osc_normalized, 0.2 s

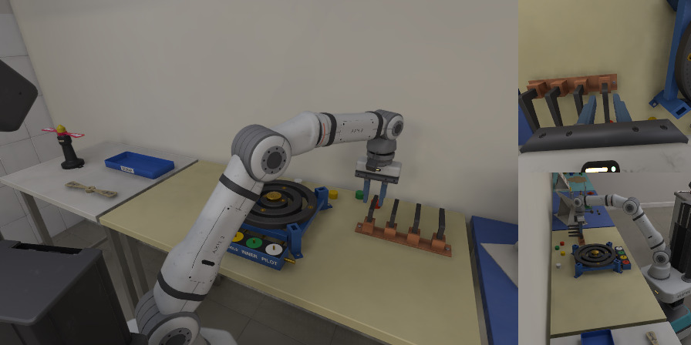R 458 -465 110, 0 0 -100, 32 95 0, 31. Base. Camera -313 -282 560, 88 17 -43, 17 -98 -4

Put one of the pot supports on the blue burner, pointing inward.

[0.003, 0.004, -0.060, 0.000, 0.000, -0.007, 0.44, 0.000, 0.000, 0.000]
